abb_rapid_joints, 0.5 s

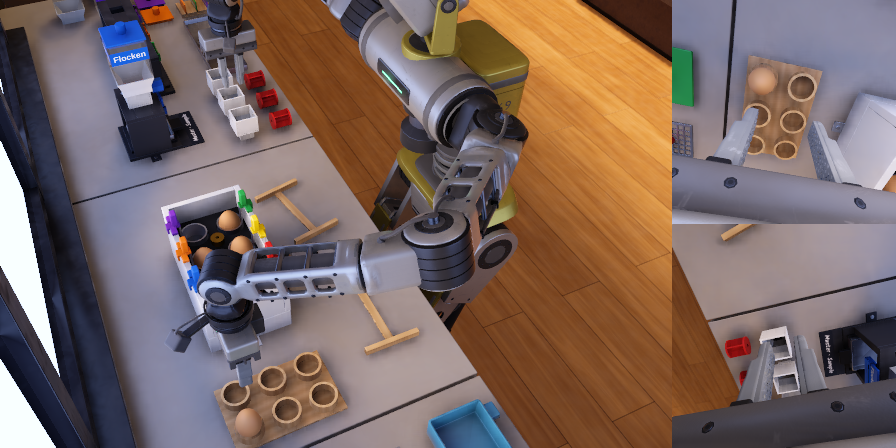R joints 126 90 -115 127 -83 98 -52, 308 -361 220, 0 0 -100, 100 0 0, 22. L joints 104 45 -116 79 -76 76 30, 522 293 153, 0 -1 -100, 0 -100 1, 53. Torso joints 406. Base. Camera 629 900 1070, -29 -64 -71, -91 41 0
T_ROB_R: MoveAbsJ [125.6,90.0,-114.8,127.2,-83.5,98.2,-52.3], vmax, fine, tool0;
T_ROB_R: g_MoveTo 21.9;
T_ROB_L: MoveAbsJ [104.1,44.7,-116.3,78.9,-76.4,75.9,30.1], vmax, fine, tool0;
T_ROB_L: g_MoveTo 53.0;
Set_torso [406.1];
Set_base [0.0,0.0,0.0];

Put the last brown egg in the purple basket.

T_ROB_R: MoveAbsJ [125.5,90.0,-114.9,127.3,-83.6,98.1,-52.3], vmax, fine, tool0;
T_ROB_L: MoveAbsJ [97.7,44.5,-118.5,70.6,-76.2,70.1,22.1], vmax, fine, tool0;
T_ROB_L: g_MoveTo 56.0;
Set_base [0.1,0.1,0.0];
